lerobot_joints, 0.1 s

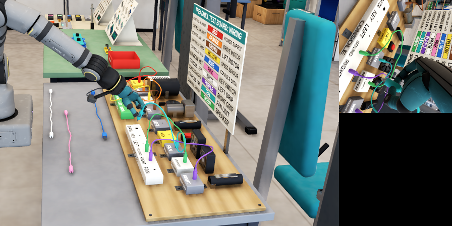R joints 84 31 63 117 11 5 -116, 519 -191 995, 48 -53 -70, 64 76 -15, 1, tips 16 29 89, 15 47 92, 5 38 53. Torso joints 577. Base. Camera 237 -1442 1542, 26 89 -38, 96 -25 7
{"j1.pos": 84.2, "j2.pos": 31.2, "j3.pos": 62.6, "j4.pos": 116.8, "j5.pos": 11.2, "j6.pos": 5.2, "j7.pos": -115.7, "grip.pos": 2, "thumb_x.pos": 16.1, "thumb_y.pos": 28.6, "thumb_z.pos": 89.3, "index_x.pos": 15.4, "index_y.pos": 47.3, "index_z.pos": 91.5, "middle_x.pos": 5.4, "middle_y.pos": 37.8, "middle_z.pos": 52.8, "t1.pos": 577.1, "forward.pos": 0.0, "left.pos": 0.0, "turn_left.pos": 0.0}

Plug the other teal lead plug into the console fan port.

{"j1.pos": 101.4, "j2.pos": 60.6, "j3.pos": 73.0, "j4.pos": 112.6, "j5.pos": -4.9, "j6.pos": 9.2, "j7.pos": -137.5, "grip.pos": 0, "thumb_x.pos": 18.0, "thumb_y.pos": 47.5, "thumb_z.pos": 78.3, "index_x.pos": 19.9, "index_y.pos": 28.8, "index_z.pos": 77.1, "middle_x.pos": 5.4, "middle_y.pos": 37.8, "middle_z.pos": 52.9, "t1.pos": 577.1, "forward.pos": 0.0, "left.pos": 0.1, "turn_left.pos": 0.0}
